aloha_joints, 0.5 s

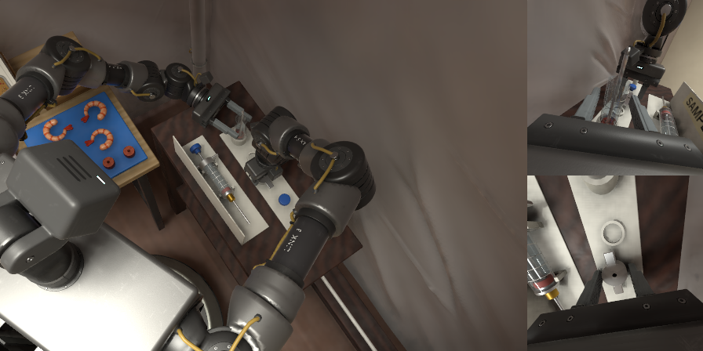R joints 88 4 -128 82 -52 3 -80, 524 -88 22, 0 0 -100, 94 -34 0, 47. L joints 60 24 -110 59 21 49 -110, 580 30 91, 1 -99 -10, -100 -1 0, 52. Torso joints 740. Base. Camera 70 -240 1248, 35 12 -93, 55 -83 10
[1.050, 0.411, -1.913, 1.031, 0.372, 0.860, -1.924, 0.47, 1.538, 0.063, -2.230, 1.423, -0.914, 0.057, -1.403, 0.42, 0.740, 0.000, 0.000, 0.000]

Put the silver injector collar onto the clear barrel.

[1.051, 0.412, -1.915, 1.036, 0.373, 0.858, -1.925, 0.47, 1.587, 0.079, -2.205, 1.481, -0.942, 0.069, -1.379, 0.01, 0.741, 0.000, 0.000, 0.000]
